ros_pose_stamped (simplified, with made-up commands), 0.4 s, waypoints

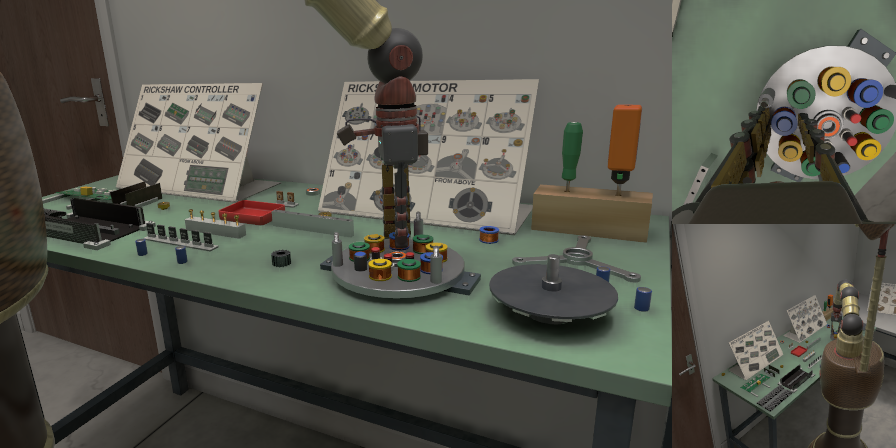R 26 -747 52, 0 0 -100, -100 10 0, 37. Base. Camera -817 -547 361, 94 -11 -32, -13 -99 -5
pose: {position: {x: 0.0265, y: -0.7468, z: 0.0515}, orientation: {x: 0.671, y: -0.741, z: 0.001, w: 0.002}}
gripper: {position: 0.0373}
base: {forward: 0.0000, left: 0.0000, turn_left: 0.000}

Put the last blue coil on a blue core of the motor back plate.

pose: {position: {x: 0.0260, y: -0.7457, z: 0.1298}, orientation: {x: 0.671, y: -0.741, z: 0.001, w: 0.002}}
